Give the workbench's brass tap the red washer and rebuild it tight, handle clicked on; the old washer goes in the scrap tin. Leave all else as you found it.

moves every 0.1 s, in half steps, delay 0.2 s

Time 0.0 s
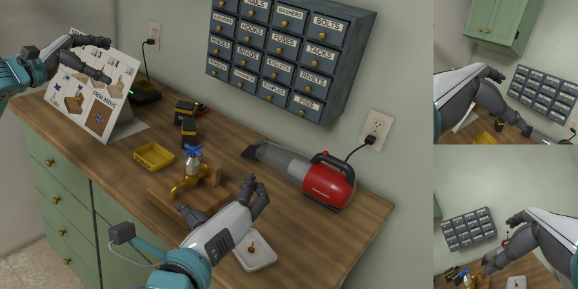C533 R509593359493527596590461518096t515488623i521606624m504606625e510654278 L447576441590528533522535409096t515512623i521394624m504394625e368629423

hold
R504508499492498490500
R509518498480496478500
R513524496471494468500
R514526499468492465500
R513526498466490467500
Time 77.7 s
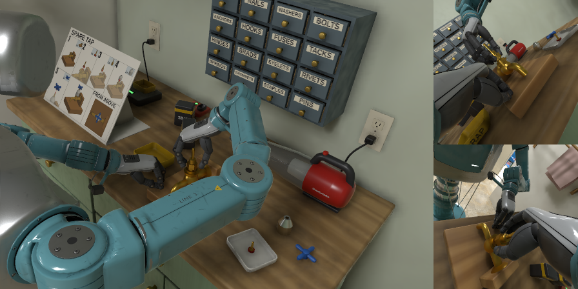C533 R498644448500600500401500516032t515523624i524571625m507570625e522605378 L476666447545588517418548468000t514453622i520447626m504451625e371652465

R502502500500604500500
R502500500500604500500
R500498502502598502500
R500500502502592502500e511454463
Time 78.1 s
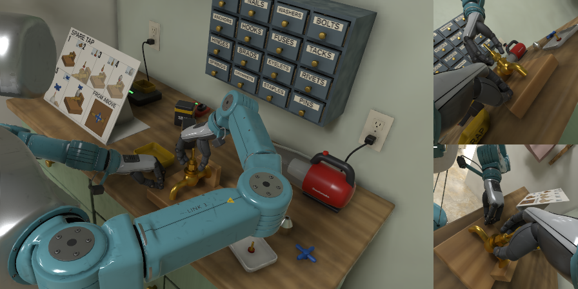C533 R499644448501600499426502568038t515520624i524573625m507574625e532602363 L476666447545588518418548468000t514453622i520447626m504451625e371652465

R500502500502590502500
R500502500502590500500e498480498
R502502500500592500500
R501500504500598500500
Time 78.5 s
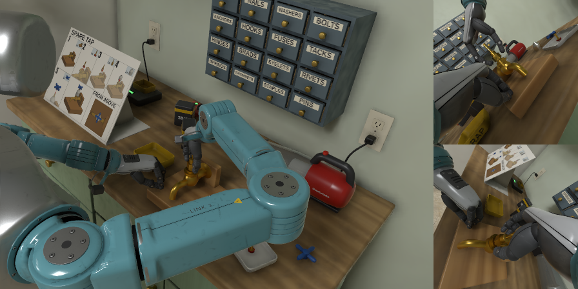C533 R498644447500600500493501600038t515520624i524574625m507574625e533594359 L476666447545588518418548468000t514453622i520447626m504451625e371652465

R501498504500606500500
R502500502500610500500
R502500502500610500500e442476581
R500502502500610498500
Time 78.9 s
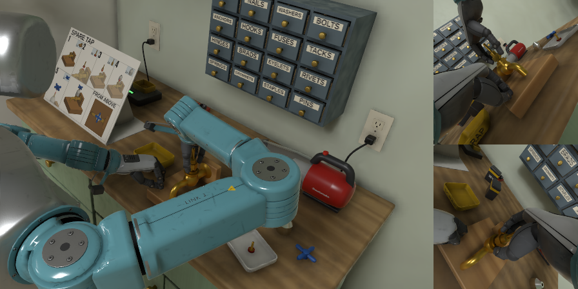C533 R499644448499600500563501578038t515520624i524574625m507574625e527591369 L476666447545588518418548468000t514453622i520447626m504451625e371652465

R500502502498610498500e430490578
R500502502498610500500e423482573
R500502502498610500500t500503500i500497500m500497500e414464565
R500500502498610500500i500499500m500498500e416474557
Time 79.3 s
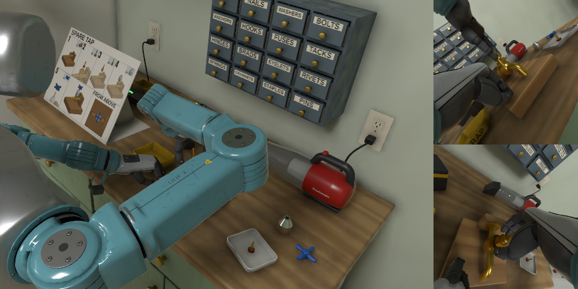C533 R499644448500600500600500509038t515520624i524574625m507574625e513588385 L476666447545588518418548468000t514453622i520447626m504451625e371652465

R500496502500602500500t500509499i500496500m500496499e436516549
R500500500500564500500t500501500i500499500m500499500
R502504500498524500500t500506499i500496499m500496499
Rt500498500i500499500m500499500
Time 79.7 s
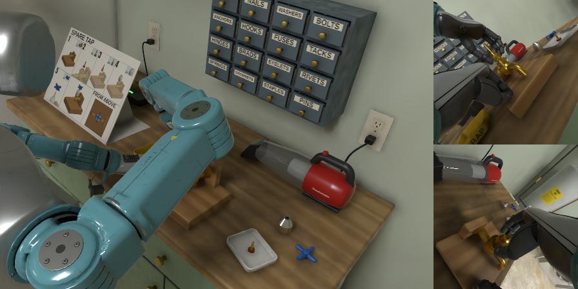C533 R498644448500600500583500444029t515526624i524570625m506571625e500588395 L476666447545588517418548468000t514453622i520447626m504451625e371652465

Rt500500501i500498500m500498500
Rt500502501i500497501m500496501
Ri500496500
Rt500505500i500495500m500495500
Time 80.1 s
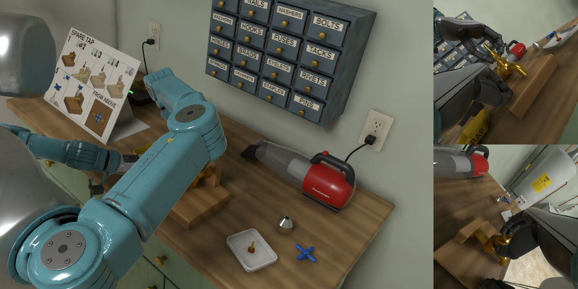C533 R498644448500600500582500443027t515526624i524568625m506568625e500588395 L476666447545588518418548468000t514453622i520447626m504451625e371652465

Rt500505500i500494500m500494500
Rt499500500m500497500
Rt500504499i500499500m500498499
Rt501512496i499496498m500495497
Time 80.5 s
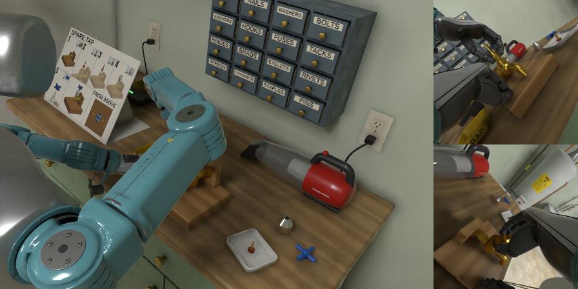C533 R498644448500600500582500443021t515528625i524564626m507564626e500588395 L476666447545588518418548468000t514453622i520447626m504451625e371652465

Rt502519494i499494497m499492496
Rt502519494i498492497m499491496
Ri499491497m499490496
hold
Rt501518494
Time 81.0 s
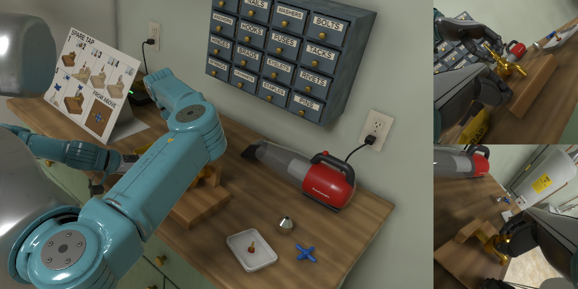C533 R498644448500600500582500443018t516530624i524563625m506564625e500588395 L476666447545588518418548468000t514453622i520447626m504451625e371652465

Ri498492498
hold
R502500502500492500500
R502500502500456500500e522478480
R502500500500416500500t500512497i499494499m500494498e542458459
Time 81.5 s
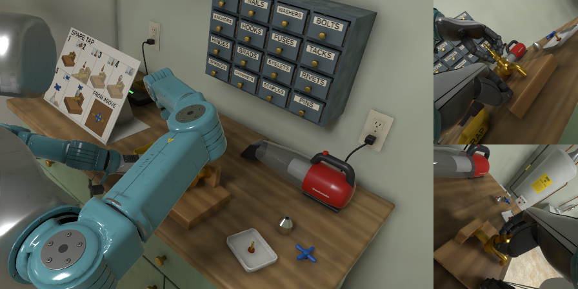C533 R498644448500600500583500445018t516530624i524563625m506563625e500588395 L476666447545588517418548468000t514453622i520447626m504451625e371652465

R502500500500394500500t500513496i499495498m500493497
R502500500500390502500t499515495i499494498m500493497
R502500500500390502500t499517495m500492497
R502500500500390502500t499518494i499493498
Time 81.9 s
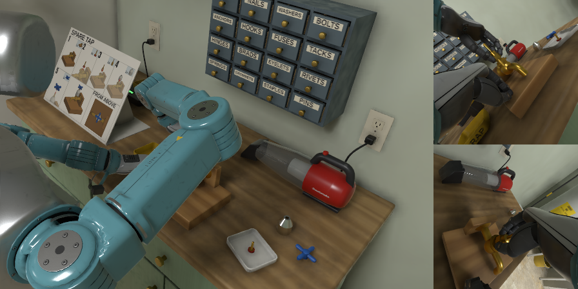C533 R498644448500600500600500501017t517530624i523562625m506563625e511581385 L476666447545588517418548468000t514453622i520447626m504451625e371652465

R504500501500390500500
R504500501500390500500e565512417
R504500501500390502500
R504500501500392502500
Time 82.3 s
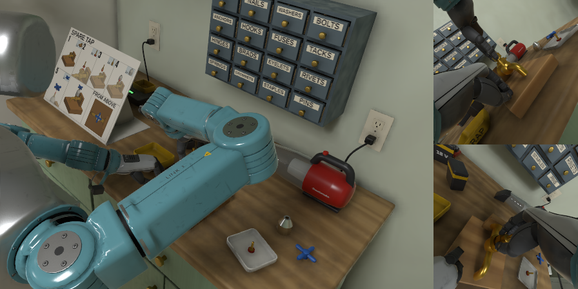C533 R498644448500600499560500580016t517531624i524562625m506563625e525582369 L476666447545588517418548468000t514453622i520447626m504451625e371652465

R504500501502400502500
R506500503502408502500
R506500503500414502500t498517495
R505498505500416500500
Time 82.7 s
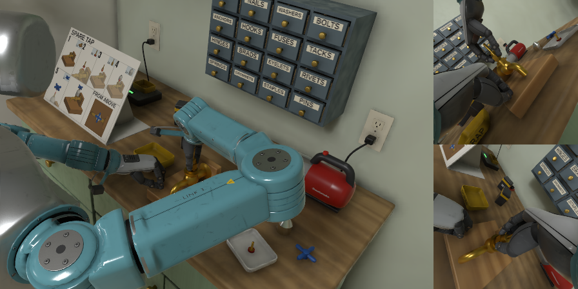C533 R498644448500600500499500600016t517531624i524562625m506563625e532589359 L476666447545588518418548468000t514453622i520447626m504451625e371652465

R503498505500416502500e500570522
R505496505500406502500e488580544
R505496505500396502500
R503496505500392502500
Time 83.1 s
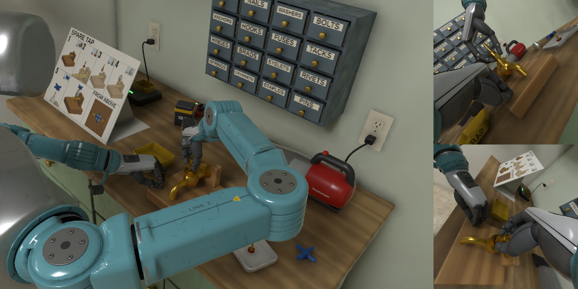C533 R498644447501600499440501580016t517531624i524562625m506563625e532602363 L476666447545588518418548468000t514453622i520447626m504451625e371652465

R503494505500392502500t496516494m500491496
R501494504500424502500
R497500504500468502500
hold
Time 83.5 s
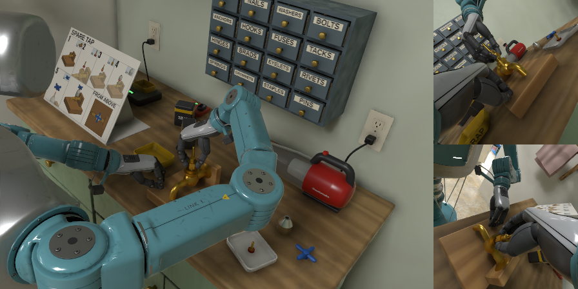C533 R499643448500600500401500517016t515532624i524562625m506564626e522605379 L476666447545588518418548468000t514453622i520447626m504451625e371652465

Rt500512497i499496499m500491497
R502500502498502500500t501510497i499497499
R502488502498530500500e521490475
R502472502500564500500t501511497m500492497e543482443
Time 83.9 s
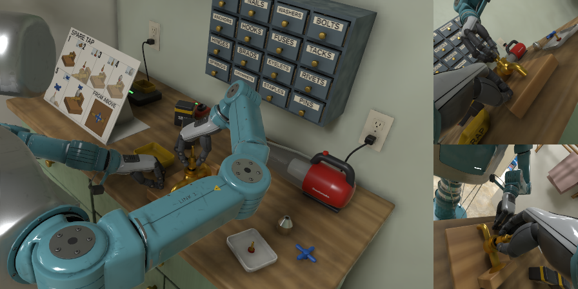C533 R498643448500600500401500511017t513531624i523561625m506564626e521605380 L476666447545588518418548468000t514453622i520447626m504451625e371652465

R514460499500582500500t501513496i499496498m500491496
R529460495500584500500t501515495i499495498
R556474492502564502500t501517495i499494498m500490496
R584494487502536502500
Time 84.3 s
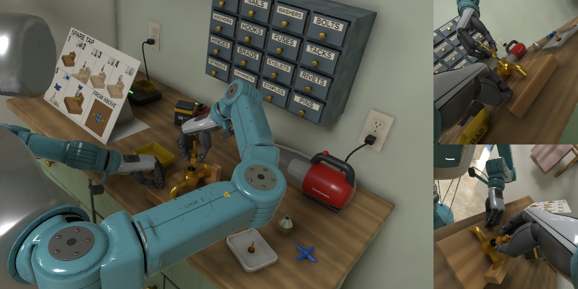C533 R501636448501600499420501559017t514531624i523561624m507564625e530600367 L476666447545588518418548468000t514453622i520447626m504451625e371652465

R598520488500522502500e515506464
R596540488500518500500m499489496
R586556488500518500500
R578570488500518500500
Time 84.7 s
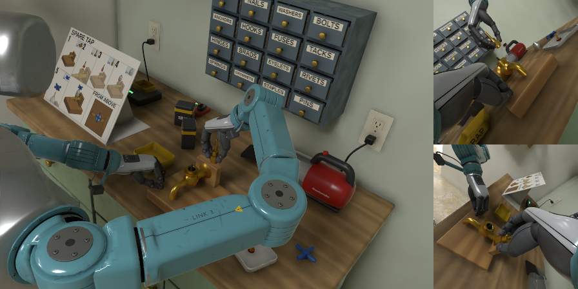C533 R517637445499600500433500575016t514531624i523561625m507564626e534602359 L476666447545588517418548468000t514453622i520447626m504451625e370651465

R573576491500518498500
R571578491500518498500
R569578491500516500500
R569576491500516500500
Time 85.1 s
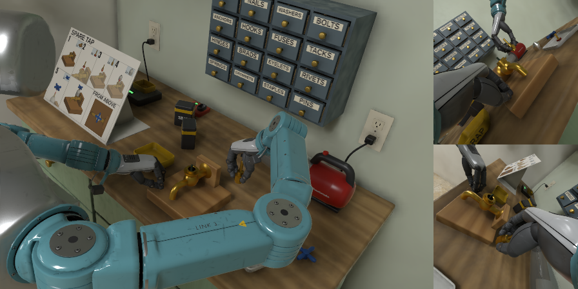C533 R535654442500600500445500584016t514531624i523561625m506564626e535609355 L476666447545588518418548468000t514453622i520447626m504451625e370651465

R550572493500512500500t502516495m500489495e498524502
R525566499500508498500
R508546501
R502526500
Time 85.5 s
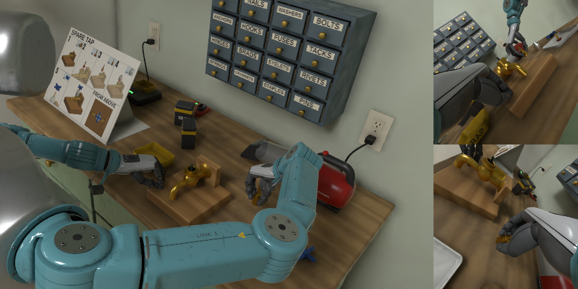C533 R546668440499600500452500588016t514531624i523561625m506564626e534616355 L476666447545588518418548468000t514453622i520447626m504451625e371652465

R502510500
hold
hold
hold
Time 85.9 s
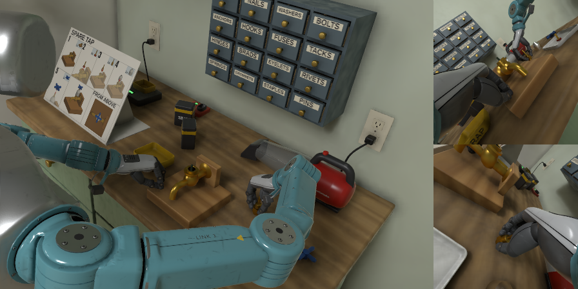C533 R546673440500600500453500588016t515531624i523561625m507564625e534617355 L476666447545588518418548468000t514453622i520447626m504451625e371651465

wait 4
Rt501510497i500497499m499494498
Rt500502500i500499500m500499500
Rt500499500i500501500m500501500
Rt500498500i500502500m501501500
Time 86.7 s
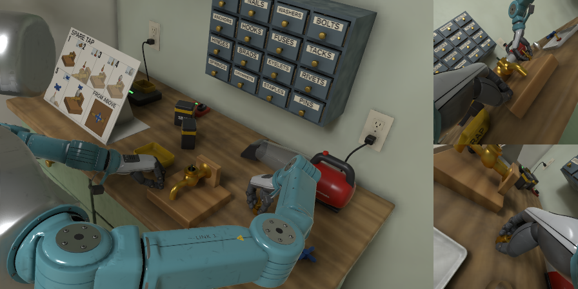C533 R546673440500600500453500588017t515531624i524562625m506564625e534617355 L476666447545588518418548468000t514453622i520447626m504451625e371652465

Rt500498500i500502500m500502500
Rt500498500i500503500m500502500
Rt500494500i500506500m500506499
Ri500506501m500505500
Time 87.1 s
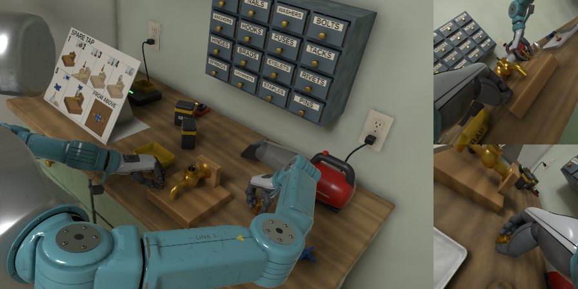C533 R546673440500600500453500588022t515528624i524564625m507567626e534617355 L476666447545588518418548468000t514453622i520447626m504451625e371652465

Rm500503500
hold
Ri500501500
hold
hold
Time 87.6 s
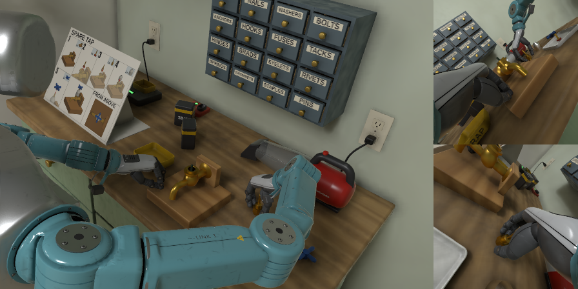C533 R546673440500600500453500588033t515523624i524570626m507571625e534617355 L476666447545588518418548468000t514453622i520447626m504451625e371651465

R500480500 L504480503
R500456500 L507442503497500506500
R502442500 L522408504495500505500m501505497e558452529
R500442500 L530402502495498507500e574442528
R500444500 L538402503494498509500
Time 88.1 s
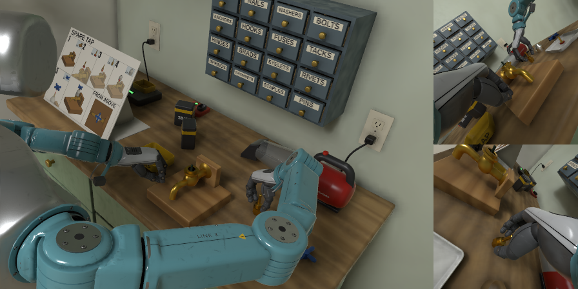C533 R546664440500600500453500588033t515523624i524571626m507571625e535614354 L479653448542590515417544467000t514453622i520447626m504451625e377646468

R500448500 L544408502494498509500
R500468500 L564442504492498509500
L579478505492498509500
L556496504
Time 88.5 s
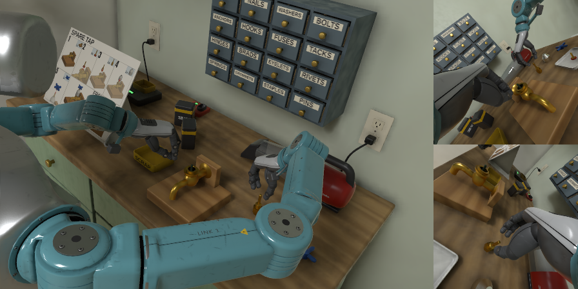C533 R546655440500600500453500588033t515523624i524571626m507571625e536609354 L490638448535593511415537463000t514453622i520447626m504451625e394635470

L522500502
hold
hold
hold
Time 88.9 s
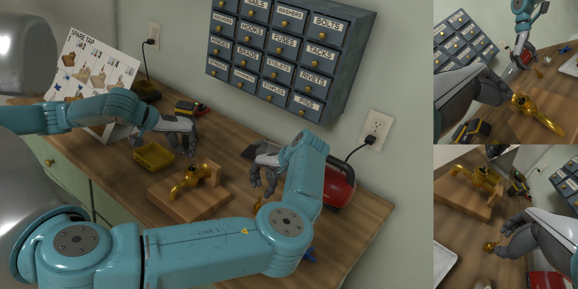C533 R546655440500600500453500588033t515523624i524571626m507571625e536609354 L495637448534594510414535463000t514453622i520447626m504451625e401633468

hold
hold
L500502500
hold
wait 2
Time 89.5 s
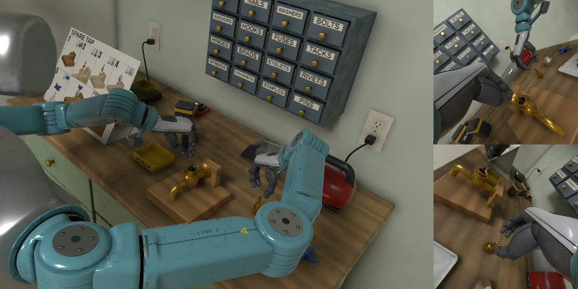C533 R546655440500600500453500588033t515523624i524571626m507571625e536609354 L495638449534593511414535463000t514453622i520447626m504451625e400633468

Lt503491496i500511495m500504498
Lt502504502i501495501m501509490
Lt500525505i499474503m501513473
Lt500550503i499455500m503509458
Lt497547501i496458498m502499459
Lt500533498i496473496m500495477
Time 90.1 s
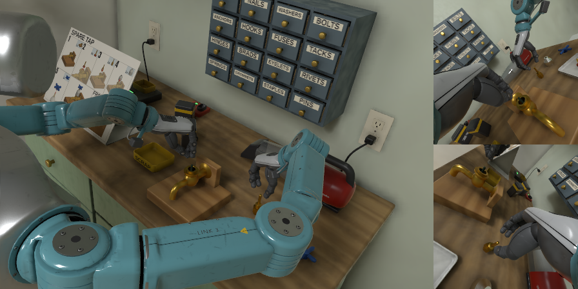C533 R546655440500600500453500588033t515523624i524571626m507571625e536609354 L495638449534593511414535463002t517464625i520434628m506461609e400633468

Lt501518497i496486496
Lt501511498m500498497
hold
hold
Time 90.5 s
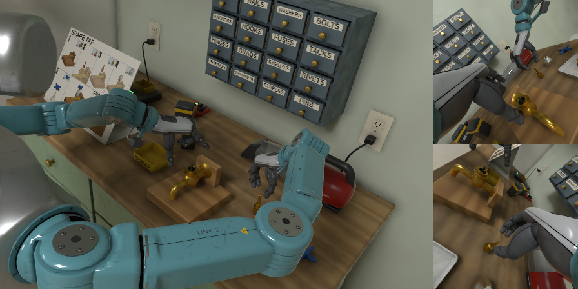C533 R546655440500600500453500588033t515523624i524571626m507571625e536609354 L495638449534593511414535463067t515509624i515396624m506458576e400633468

L506504499495500515500t500496501i500501501
L512508500491500529500t500490501i500506502
L516510499489500535500t500485501i500511501
L516512499489500535500t500488500i500515501
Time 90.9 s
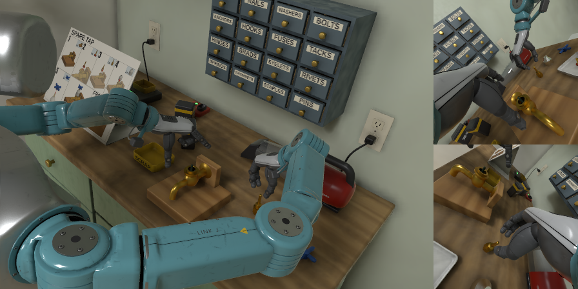C533 R546655440500600500453500588033t515523624i524571626m507571625e536609354 L496639448524597507411525462066t515507624i515397624m507457574e404630467

L514520499490500531500t500489500
L511528498492500523500t500488500i500510500
L506526499495500513500t500486500i500512500
L502516500t500488500i500512500
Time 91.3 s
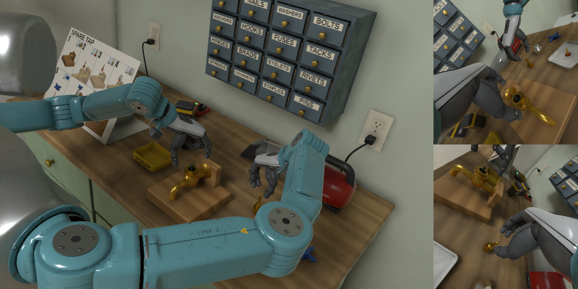C533 R546655440500600500453500588033t515523624i524571626m507571625e536609354 L498643448504600501408504461045t515494625i515411625m507457574e412625464

L500508500t500490500i500511500
Lt500491500i500512500
Lt500492500i500512500
Lt500498500i500506500
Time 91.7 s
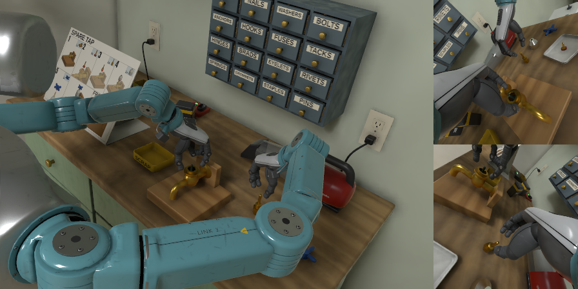C533 R546655440500600500453500588033t515523624i524571626m507571625e536609354 L498646448500600500408500461024t515480625i515425626m507457574e413626463

Lt500496500i500506500
Lt500496500i500506500
Lt500495500
Lt500494500i501507500
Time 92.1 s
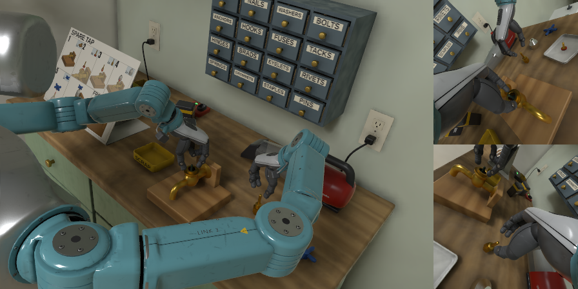C533 R546655440500600500453500588033t515523624i524571626m507571625e536609354 L498646448500600500408500461013t515474625i515435626m507457574e413626463

Lt500495500i501506500
Lt500494500i500502500
Lt500494500i500501499
Lt500494500
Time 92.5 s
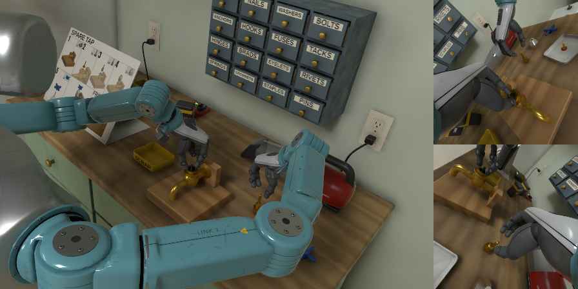C533 R546655440500600500453500588033t515523624i524571626m507571625e536609354 L498646448500600500408500461004t515467625i516439627m507457574e413626463

Lt500494499
Lt500494499
Lt500494500
Lt500498499i500504499m500500499
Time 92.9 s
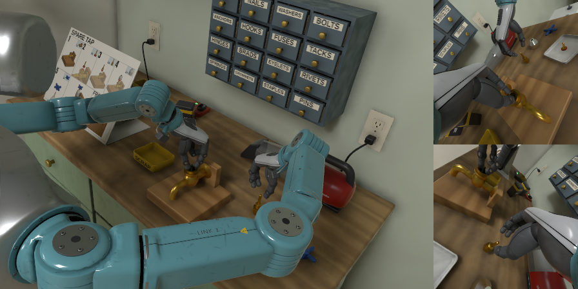C533 R546655440500600500453500588033t515523624i524571626m507571625e536609354 L498646448500600500408500461000t515462625i516440626m507457574e413626463

Lt500495498i501507498m500500497
hold
L500498500t501494498i501507498m500500497
L500486500m500500497
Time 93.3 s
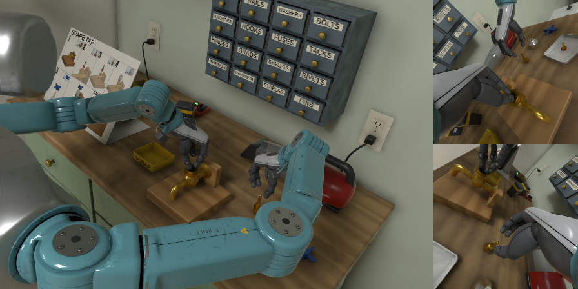C533 R546655440500600500453500588033t515523624i524571626m507571625e536609354 L498646448500600500408500461000t515459624i516442625m507457573e413626463

L500472500m500500497
L500456500i501505499m500500497e507468503
L500448500
L500464500m500500497
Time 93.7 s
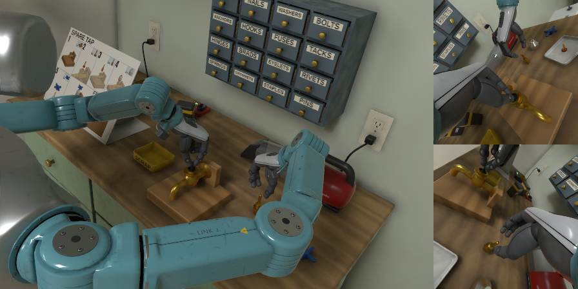C533 R546655440500600500453500588033t515523624i524571626m507571625e536609354 L498642448500600500408500461000t515459624i516443625m507456569e414622464

L500488500
hold
Lm500499498
L495498505
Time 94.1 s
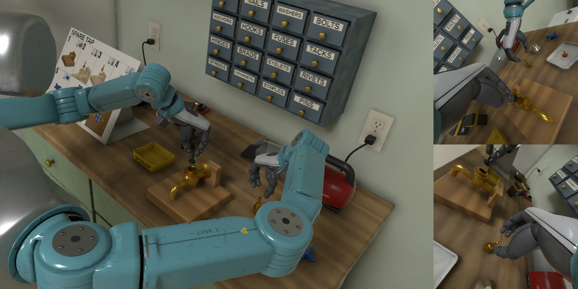C533 R546655440500600500453500588033t515523624i524571626m507571625e535609354 L498636448500600500408500461000t515459624i516442625m507456566e415619464

L471496533505498495500
L443498563510498488500
L431514576513498486500
L433530577513498486500
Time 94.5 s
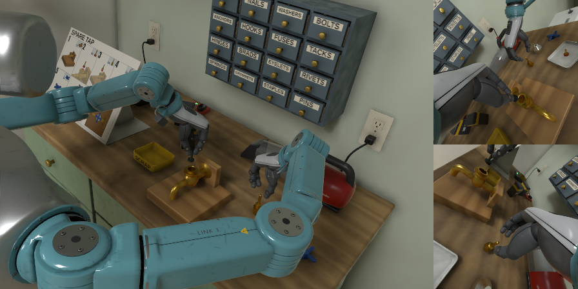C533 R546655440500600500453500588033t515523624i524571626m507571625e535609354 L492635455504600503409505460000t515459624i516442625m507455565e408621468

L438544572513498486500
L438552570513498486500
L438556568511498486500
L438558568511496486500e391532504
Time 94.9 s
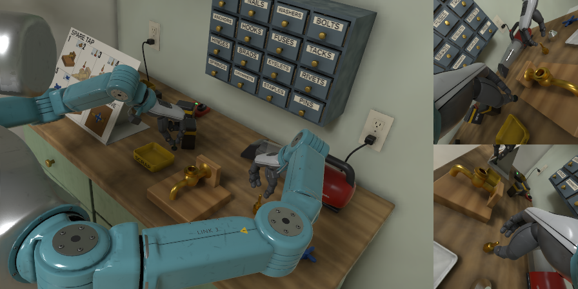C533 R546655440500600500453500588033t515523624i524571626m507571625e535609354 L481642469514598512410517460000t515459624i516442625m507455565e386631474

L440558568513496486500
L445552563511498486500
L464532540
L487512516502500498500
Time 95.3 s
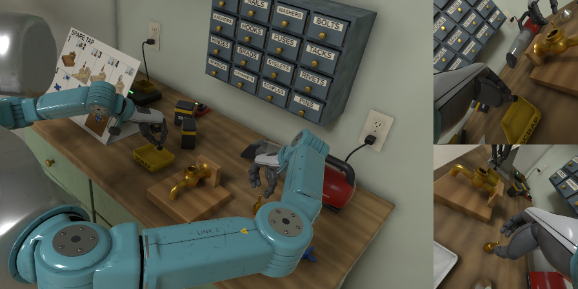C533 R546655440500600500453500588033t515523624i524571626m507571625e536610354 L467655485525594521414532460000t515459624i516442625m507455565e364637474

L500502502502500500500
hold
hold
hold
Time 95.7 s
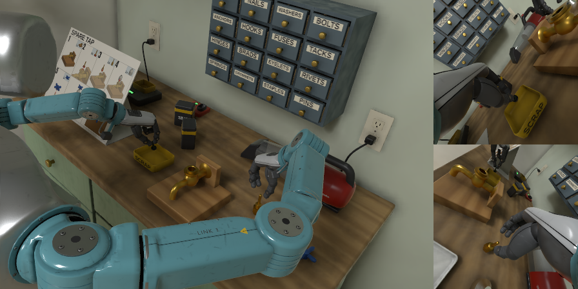C533 R546655440500600500453500588033t515523624i524571626m507571625e536610354 L465657487526594523414533461000t515459624i516442625m507455565e361637473

hold
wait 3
L504520511
L506542520
L505552515
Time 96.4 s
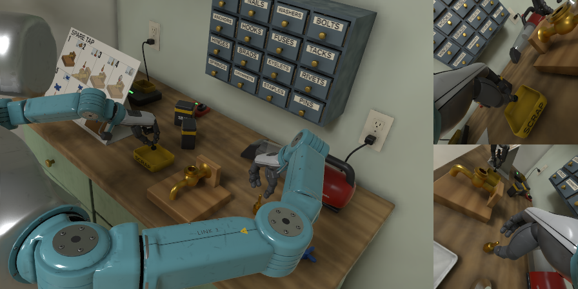C533 R546655440500600500453500588033t515523624i524571626m507571625e536609354 L465657487526594523414533461000t515459624i516442625m507455565e361638473

L503548507
L500534500
L500518500
L500508500
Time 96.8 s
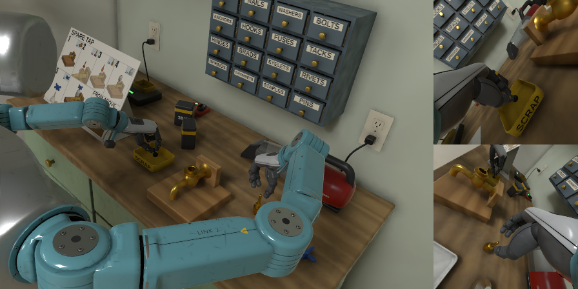C533 R546655440500600500453500588033t515523624i524571626m507571625e536610354 L466668490526594523414533461000t515459624i516442625m507455565e361642471

Lt502494498
L500500500
hold
hold
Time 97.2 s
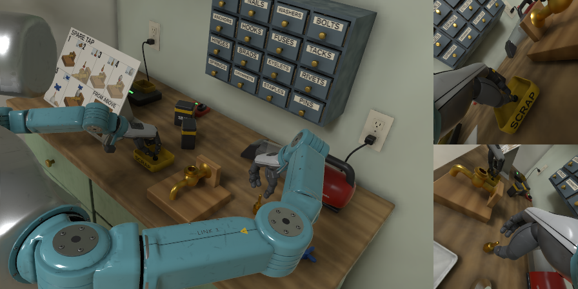C533 R546655440500600500453500588033t515523624i524571626m507571625e536610354 L466669490526594523414533461000t516459624i516442625m507455565e360642471

hold
Lt500497499i500503499
Lt499500500i500501500
Lt500501500i500499500
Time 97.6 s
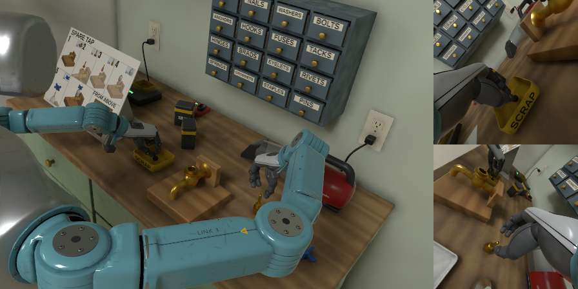C533 R546655440500600500453500588033t515523624i524571626m507571625e536610354 L466669490526594523414533461000t516459624i516442626m507455565e360642471

Lt500502500i500498500
Lt501502500i500497500
Lt501503500i500497500
Lt500507500i500496500m500500502
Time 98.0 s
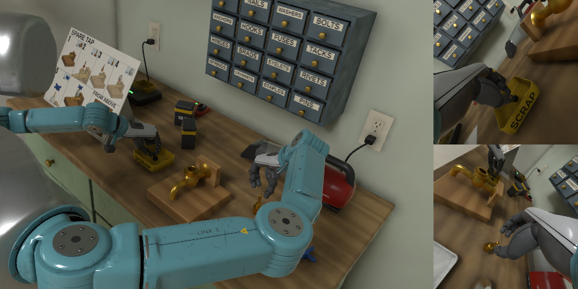C533 R546655440500600500453500588033t515523624i524571626m507571625e536610354 L466669490526594523414533461000t516461624i516441626m507455565e360642471

Li499499500m500499504
Lt499505500m500501506
Lm499500504
hold
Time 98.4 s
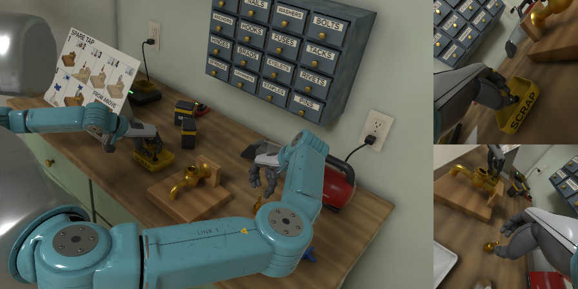C533 R546655440500600500453500588033t515523624i524571626m507571625e536610354 L466669490526594523414533461006t516467624i515437626m507455568e360642471

Lm500500502
Lm500500502
Lm500500502
Lm500500502
R499492486500500498500 L500484500
